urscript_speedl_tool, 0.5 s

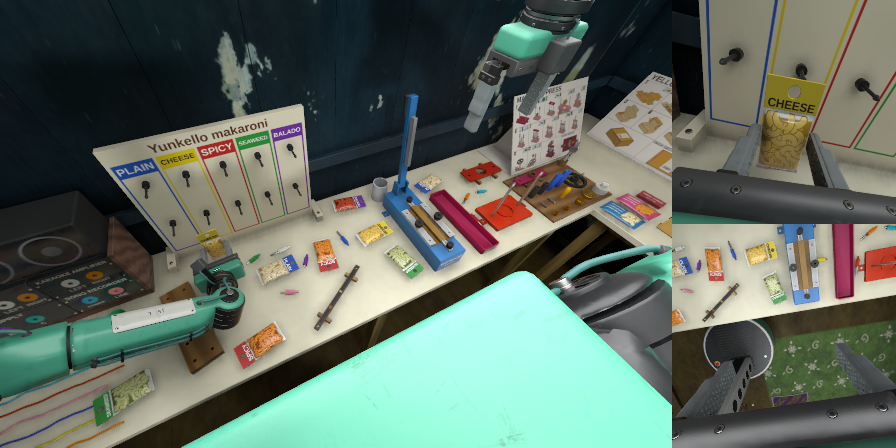R 267 227 415, 0 100 0, 90 0 44, 110. L -327 636 426, -43 19 88, 90 -5 44, 51. Base. Camera 747, 1 78 63, 100 -1 0

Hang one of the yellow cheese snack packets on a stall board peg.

speedl(in_tool([0.000, 0.000, 0.000, 0.00, 0.00, 0.00]), a=5) # right
rq_move(0) # right
speedl(in_tool([0.001, 0.012, 0.020, 0.00, 0.04, 0.06]), a=5) # left
rq_move(139) # left
set_base([0.000, 0.000, 0.000])
